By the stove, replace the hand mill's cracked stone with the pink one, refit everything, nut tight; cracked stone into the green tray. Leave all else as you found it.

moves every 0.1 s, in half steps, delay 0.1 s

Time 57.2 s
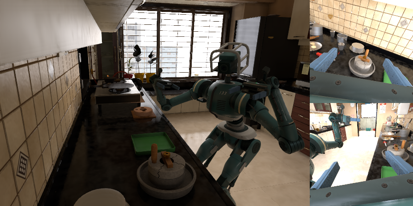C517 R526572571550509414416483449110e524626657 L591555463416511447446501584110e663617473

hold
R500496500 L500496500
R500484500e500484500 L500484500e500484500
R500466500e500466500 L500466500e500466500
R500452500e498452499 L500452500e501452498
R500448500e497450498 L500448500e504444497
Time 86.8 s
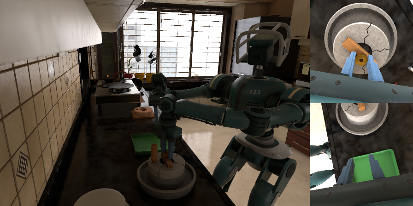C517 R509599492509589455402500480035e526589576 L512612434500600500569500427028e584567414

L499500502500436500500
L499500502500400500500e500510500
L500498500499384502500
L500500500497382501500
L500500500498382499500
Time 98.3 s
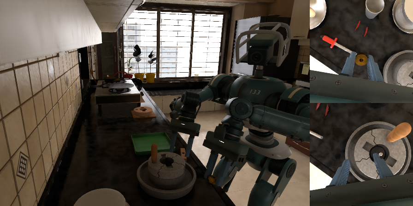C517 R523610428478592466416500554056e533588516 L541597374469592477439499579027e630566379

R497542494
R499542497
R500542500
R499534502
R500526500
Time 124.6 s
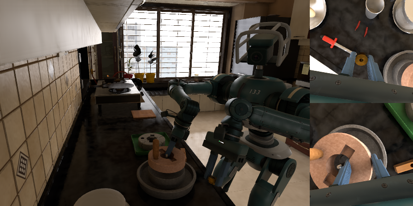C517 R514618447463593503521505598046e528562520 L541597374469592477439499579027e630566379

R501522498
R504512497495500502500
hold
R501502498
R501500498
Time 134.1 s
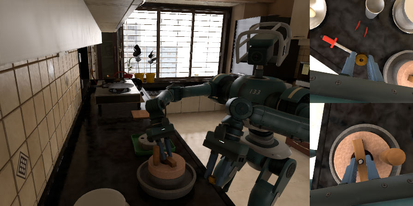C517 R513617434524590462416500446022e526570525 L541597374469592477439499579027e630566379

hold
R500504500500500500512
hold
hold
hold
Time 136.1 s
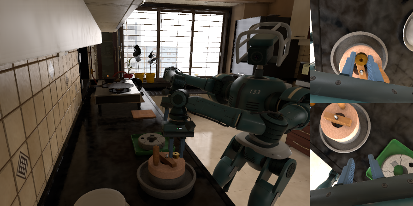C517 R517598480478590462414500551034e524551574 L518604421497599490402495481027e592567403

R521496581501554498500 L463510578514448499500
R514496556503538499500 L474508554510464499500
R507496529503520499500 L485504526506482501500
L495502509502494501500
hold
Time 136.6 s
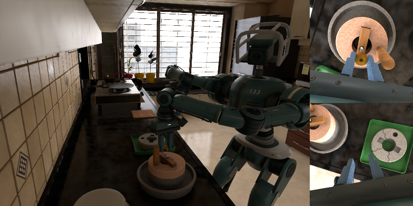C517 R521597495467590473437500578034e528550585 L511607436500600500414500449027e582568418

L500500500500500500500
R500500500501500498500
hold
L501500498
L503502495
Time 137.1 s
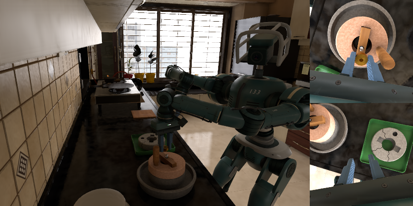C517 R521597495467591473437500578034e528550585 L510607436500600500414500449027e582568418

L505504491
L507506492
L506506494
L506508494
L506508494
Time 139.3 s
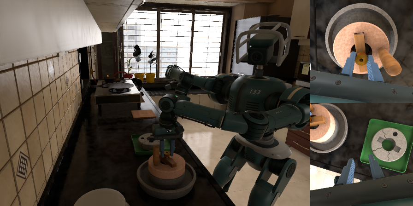C517 R521597495467591473437500578034e528550584 L512612434500600500400500498027e584570415

L500502500501618498500
L500502500501618498500
L500502500501618498500
L500502500501616498500
L500502500501616498500
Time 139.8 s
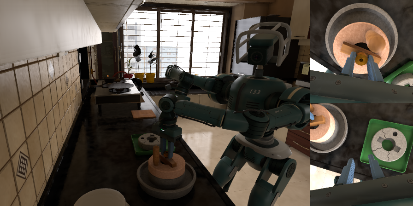C517 R521597495467591473437500578034e528550584 L512612434500600500440500580027e584569414

L500502500501616498500
L500502500501618498500
L500502500503618499500
L500502500503616499500
L500502500501618498500
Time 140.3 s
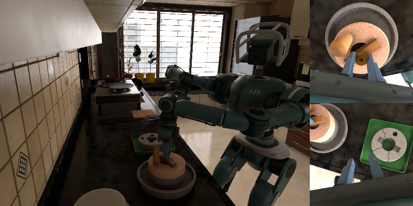C517 R521597495467591473437500578034e528550584 L512612434500600500549500587027e584568414

L500502500501618498500
L500502500503618499500
L500502500503616499500
L500502500501616498500
L498502499501618498500
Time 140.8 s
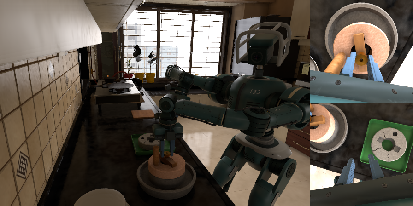C517 R521597495467591473437500578034e528550584 L512612434499600500600501501027e584567414

L498502499501618498500
L498502499501616498500
L498502499501616498500
L498502499500618500500
L498502499500610500500
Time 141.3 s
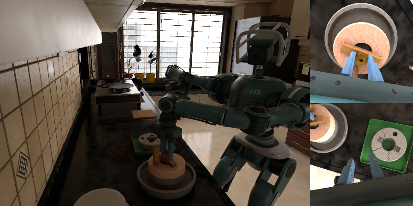C517 R521597495467591473437500578034e528550584 L512612434500600500550500413027e584566414

L498502499500570500500
L498502499500528500500
hold
hold
L500500500500500500500
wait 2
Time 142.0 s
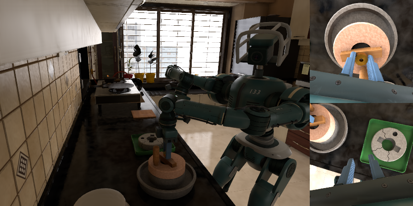C517 R521597495467591473437500578034e528550584 L512612434500600500520500402027e584566414

hold
L500500500500500500510
L500500500500500500509
hold
hold
L500500500500496500500
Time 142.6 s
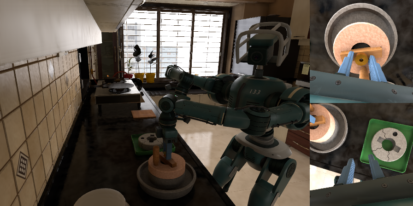C517 R521597495467591473437500578034e528550584 L512612434500600500520500402036e584566414

L498500499500458500500
L498502499500412500500
L500502500500384500500
L500500500500376500500
L500498500498376499500
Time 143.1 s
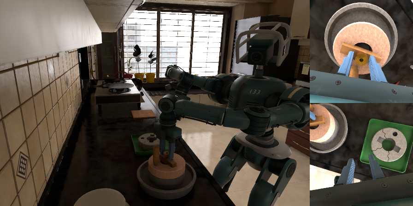C517 R521597495467591473437500578034e528550584 L512612434500600500581500442036e584566414

L500498500498376499500
L500500500499376502500
L500500500499376502500
L500500500500376500500
L499500502498376499500
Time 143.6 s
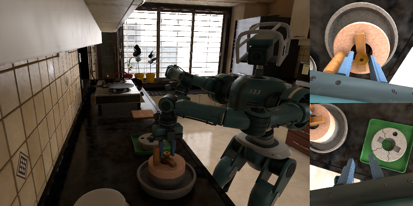C517 R521597495467591473437500578034e528550584 L512612434500600500588500547036e584567414

L500500500498376499500
L500500500499376502500
L500500500499376502500
L500500500500376500500
L500500500498378499500
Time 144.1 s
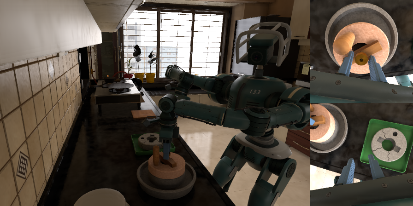C517 R521597495467591473437500578034e528550584 L512612434500600500497500600036e584567414

L500500500498378499500
L500502500499376502500
L500500500499376502500
L500500500500376500500
L500500500500376500500
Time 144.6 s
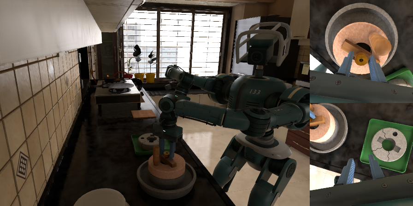C517 R521597495467591473437500578034e528550584 L512612434500600500409500542036e584567414

L500500500498376499500e497510501
L500500500498380499464
L500500500500416500500
L500500500500464500500
hold
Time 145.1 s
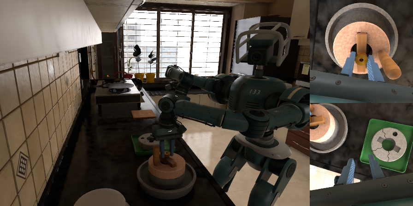C517 R521597495467591473437500578034e528550584 L512612434500600500407500463028e584569414

L498500499500504500500
L500500500500542500500
L500500500500588500500
L500500500502616501500
L498500499502624501500
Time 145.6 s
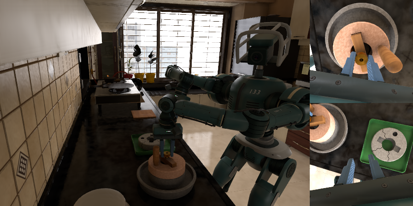C517 R521597495467591473437500578034e528550584 L512612434500600500401500513028e584568414

L498500499500626500500
L498500499500626500500
L498500499500624500500
L498500499500624500500
L498500499500626500500
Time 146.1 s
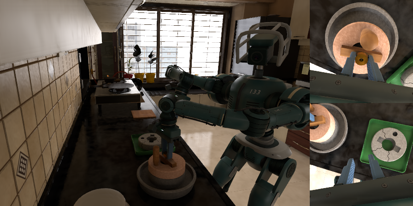C517 R521597495467591473437500578034e528550584 L512612434500600500458500591028e584568414

L498502499501626498500
L498500499501626498500
L498500499502624501500
L498500499502624501500
L500500500503624499500
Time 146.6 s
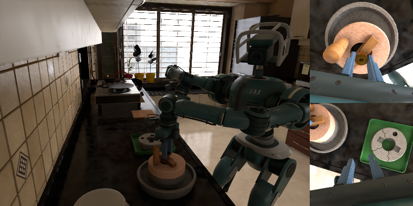C517 R521597495467591473437500578034e528550584 L512612434500600500564500577028e584567414

L500500500501626498500
L500500500501626498500
L500500500503626499500
L500500500503624499500
L500500500501626498500
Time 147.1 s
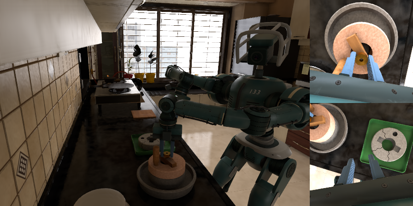C517 R521597495467591473437500578034e528550584 L512612434500600500594500465028e584566414

L500500500500626500500
L500500500500624500500
L500500500500622500500
L500500500500586500500
L500500500500538500500
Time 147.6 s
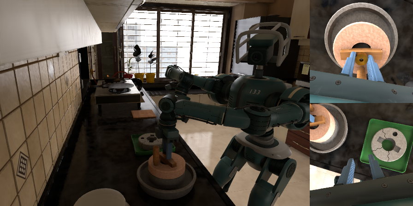C517 R521597495467591473437500578034e528550584 L512612434500600500523500403028e584566414

hold
hold
L500500500500500500510
L500500500500500500509
hold
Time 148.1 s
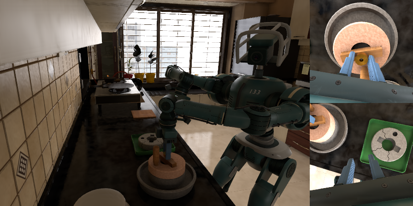C517 R521597495467591473437500578034e528550584 L512612434500600500516500401036e584566414

hold
L500500500500496500500
L500500500500460500500
L500500500500412500500
L500500500500384500500
L500500500500376500500
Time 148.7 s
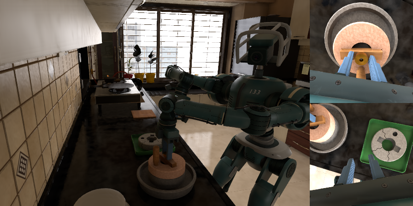C517 R521597495467591473437500578034e528550584 L512612434500600500544500410037e584566414

L500500500498376499500
L500500500498374499500
L500500500500376500500
L500500500499376502500e498510499
L500500500499376502500
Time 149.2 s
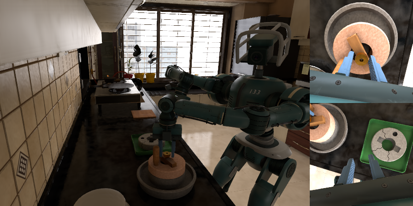C517 R521597495467591473437500578034e528550584 L512612434500600500599500511037e584567414

L500500500500376500500
L500500500500376500500
L500500500498376499500
L500500500498374499500
L500500500500376500500
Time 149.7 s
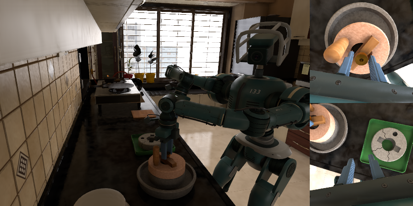C517 R521597495467591473437500578034e528549584 L512612434500600500533500594037e584567414

L500500500499376502500
L500500500497376501500
L500500500498374499500
L500500500500374500500
L500500500499376502500
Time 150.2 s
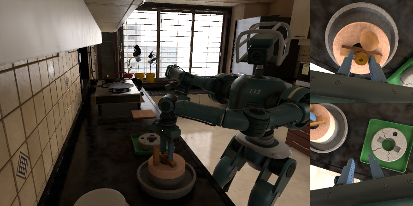C517 R521597495467591473437500578034e528549584 L512612434500600500430500571037e584568414

L500500500499374502500
L500500500500374500500
L500500500500378500464
L500500500498416499500
L500500500500464500500
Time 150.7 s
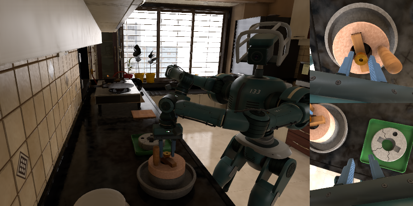C517 R521597495467591473437500578034e528549584 L512612434499600500402500479031e584569414

hold
L500500500500502500500
L500500500500540500500
L500502500501588498500
L500502500501618498500
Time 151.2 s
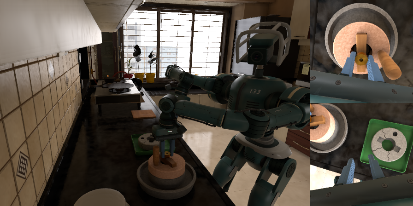C517 R521597495467591473437500578034e528549584 L512612434500600500404500473028e584569414

L500502500501624498500
L500502500501626498500
L500502500501626498500
L500502500501626498500
L500502500501624498500
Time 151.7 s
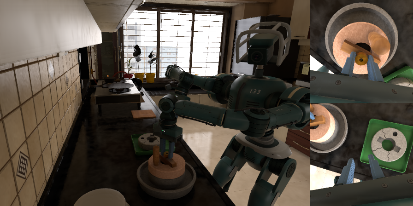C517 R521597495467591473437500578034e528549584 L512612434500600500440500580028e584567414

L500502500501626498500
L500502500500626500500
L500502500502624501500
L500502500503626499500
L500502500501626498500
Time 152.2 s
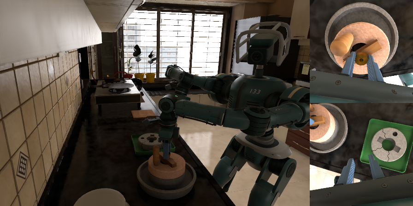C517 R521597495467591473437500578034e528549584 L512612434500600500536500593028e584567414

L500502500501626498500
L500502500501624498500
L500502500503624499500
L500502500501626498500
L500502500501626498500
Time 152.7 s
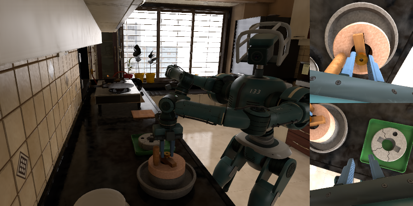C517 R521597495467591473437500578034e528549584 L512612434499600500600501497028e584566414

L500502500501626498500
L498502499501626498500
L498502499501626498500
L498502499501622498500
L498502499500584500500
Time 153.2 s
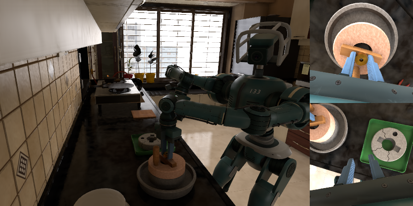C517 R521597495467591473437500578034e528549584 L512612434500600500551500414028e584566414

L498502499500536500500
L498502499500508500500
hold
L498502499500500500510
L498502499500500500508
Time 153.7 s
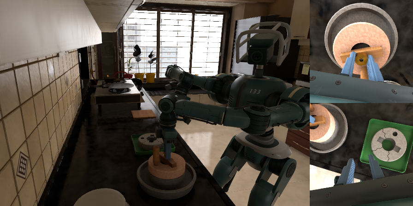C517 R521597495467591473437500578034e528549584 L512612434500600500514500401028e584566414

hold
hold
L500498500500496500500
L500498500499460502500
L500500500499414502500
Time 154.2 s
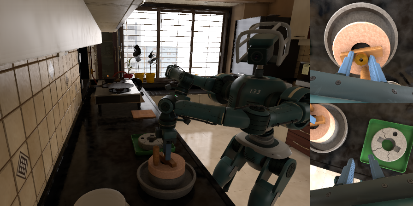C517 R521597495467591473437500578034e528549584 L512613434500600500518500402036e584566414

L500500500498386499500
L500500500498378499500e501508503
L499498502500378500500
L500500500500378500500
L500500500500378500500
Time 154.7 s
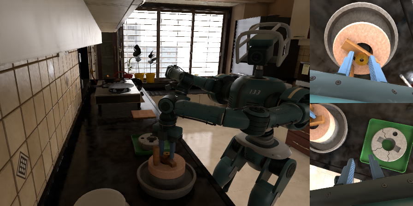C517 R521597495467591473437500578034e528550584 L512613434500600500593500464036e584567414

L500500500497380501500
L501500498497380501500
L500500500500378500500
L500500500500378500500
L500500500500378500500
